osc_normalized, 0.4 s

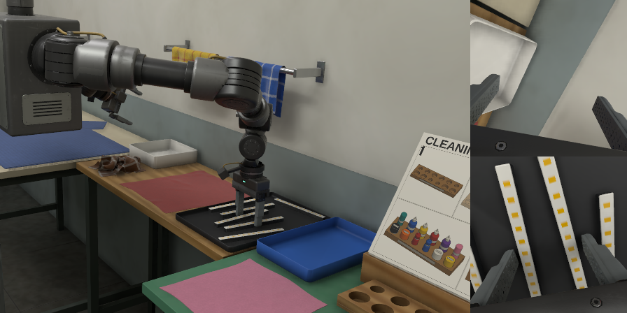R 525 -378 24, 0 0 -100, 5 100 0, 76. L 554 346 197, 86 10 -50, 46 23 85, 110. Base. Camera -409 -1453 598, 61 75 -27, 78 -62 5

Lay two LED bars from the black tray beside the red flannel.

[0.002, -0.003, -0.036, 0.000, 0.000, 0.000, -0.38, 0.000, 0.000, 0.000, 0.000, 0.000, 0.000, -1.00, 0.000, 0.000, 0.000]
